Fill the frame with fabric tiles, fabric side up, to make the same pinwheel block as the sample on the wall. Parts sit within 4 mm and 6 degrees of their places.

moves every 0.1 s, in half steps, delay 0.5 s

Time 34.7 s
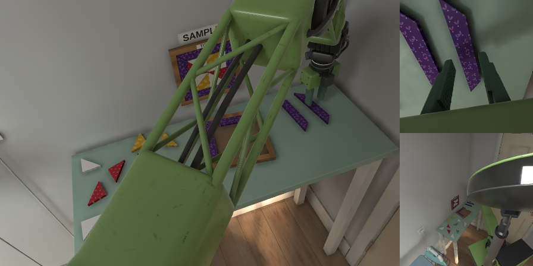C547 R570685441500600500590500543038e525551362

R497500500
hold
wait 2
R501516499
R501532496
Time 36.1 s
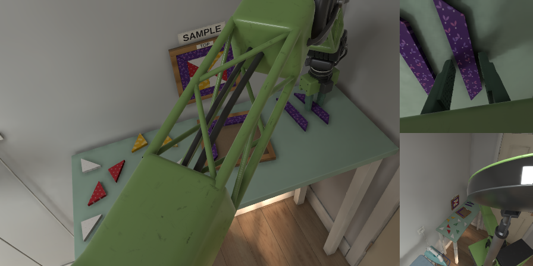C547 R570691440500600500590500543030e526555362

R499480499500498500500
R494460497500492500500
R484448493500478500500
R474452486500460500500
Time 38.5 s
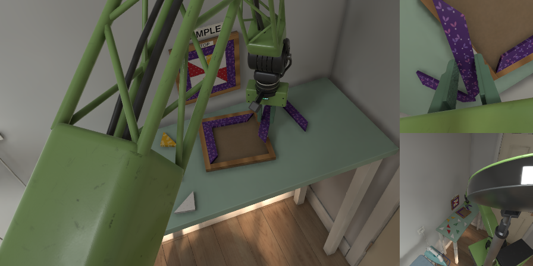C547 R525681416500600500401500516026e502519360

R500504500500498500500
hold
hold
R499502499494500500500
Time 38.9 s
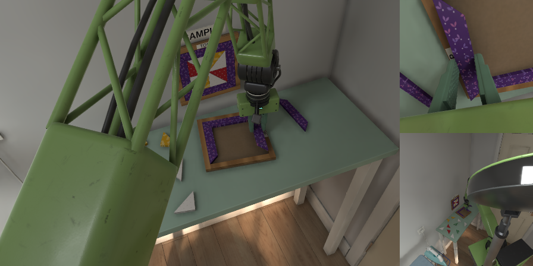C547 R520685414500600500401500488026e499521362

R500506497492498500500
R501508499493498499500
R500508500
R499506504
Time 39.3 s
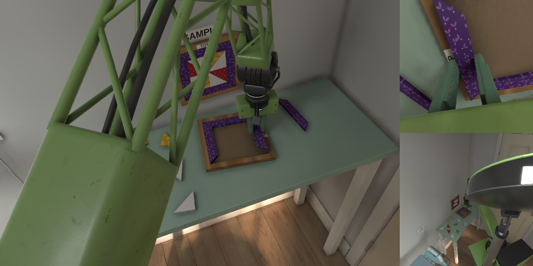C547 R520686414500600500401500487026e499521362

R500504506
R500504503504500501500
R499506501510500501500
R501504501
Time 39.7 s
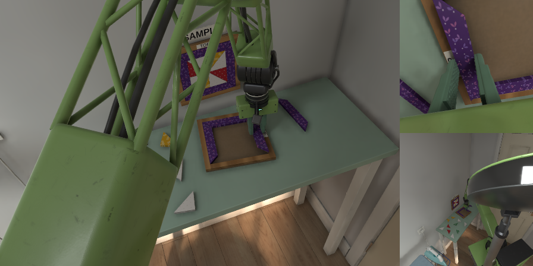C547 R520687413501600495401500487026e499524363

R503502500503500500500
hold
hold
hold
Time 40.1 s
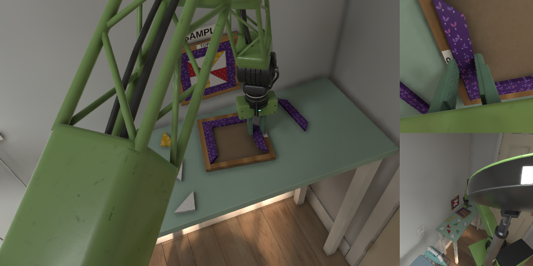C547 R520688414500600499401500486026e500524363

R501500501500500500510
R500500500500500500505
R500500500
hold
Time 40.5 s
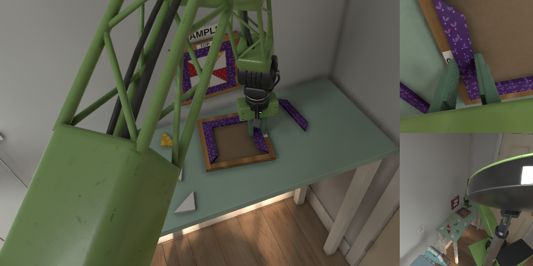C547 R520689414500600500401500486026e500524363

R501492501
R504478501
R514466508500496500507
R530464521500492500500
R552472533500490500500
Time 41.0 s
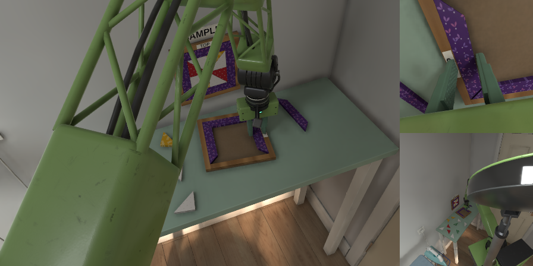C547 R520689414500600500401500486031e500524363

R570482545500486500500
R579492554500484500500
R580504555500482500500
R576514551500484500500
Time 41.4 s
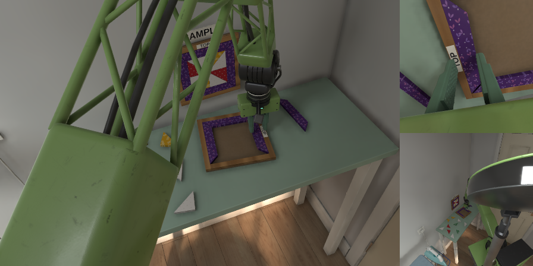C547 R523683416500600500401500484035e501520361

R566522544500486500500
R552524533501490499500
R533520521501494499500
R516514512
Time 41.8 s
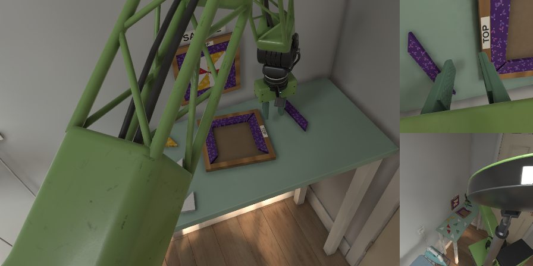C547 R538680426500600500404500474038e509528361

R506506506500498500500
hold
hold
hold
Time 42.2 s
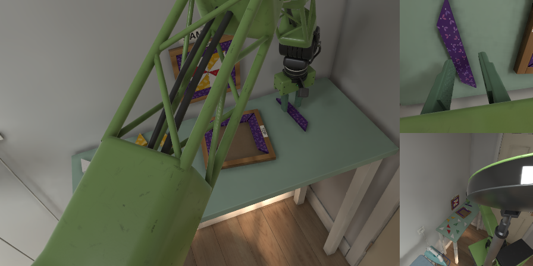C547 R552684434500600499407500464038e516539363

R500516500
R499530499
R499530499
R500516500503500500462
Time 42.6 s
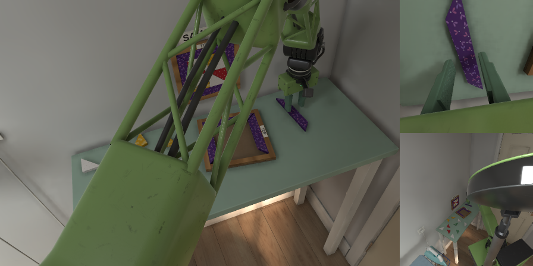C547 R553685435500600499407500463038e516541363

R500506500
R500504500500500500500
hold
hold
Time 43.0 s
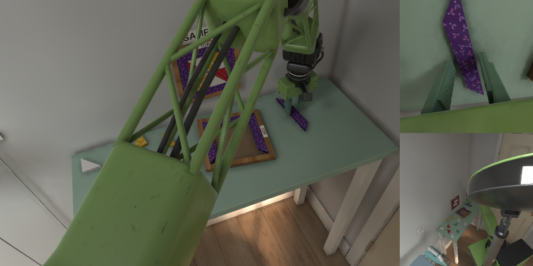C547 R553690435500600499407500463038e517544364

hold
R500498500
R497480497499498499500
R493458493500492500500
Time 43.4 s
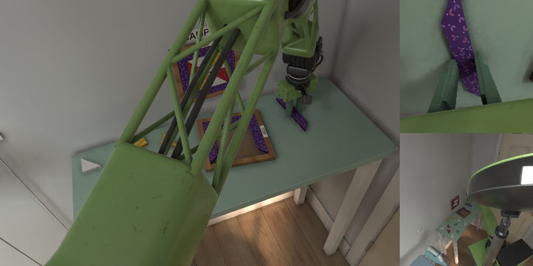C547 R553691435500600500407500463026e517544364

R474446478500480500500
R455452460500466500500
R432464443500448500500
R417476428499434501500
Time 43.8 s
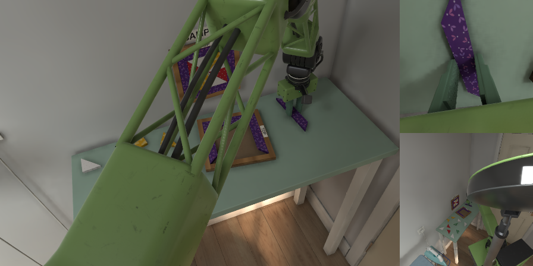C547 R553690435500600500407500463026e516543364

R411488420497430500500
R411498420497428500500
R409506421499428501500
R411510422499430501500
